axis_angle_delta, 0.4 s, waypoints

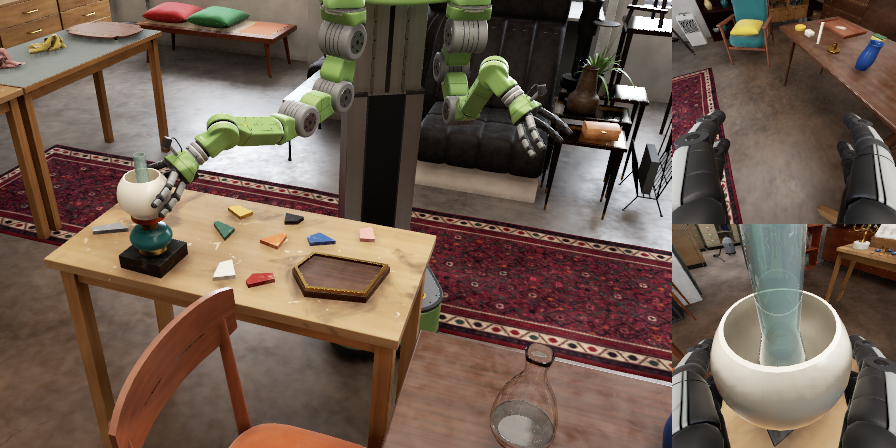R 541 -783 972, 36 -80 -49, -91 -41 0, 126, tips 19 -81 143, 18 77 145, -18 73 147, -18 -76 146. L 551 291 1051, 68 46 -58, 55 -83 -1, 126, tips 18 74 147, 18 -74 147, -18 -74 147, -18 74 147. Base. Camera 1970 -613 1713, -84 18 -51, 20 98 2

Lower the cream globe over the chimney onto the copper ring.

right position: -0.5 1.2 0.7; rotation: -0.96 -0.16 0.21 0.1; thumb: 0.0 -0.7 -0.6; index: 0.0 1.1 -0.7; middle: 0.0 1.5 -0.8; ring: 0.0 -1.2 -0.8
left position: 0.0 0.0 0.0; rotation: -0.98 0.18 0.05 0.1
base: 0.0 0.0 0.0
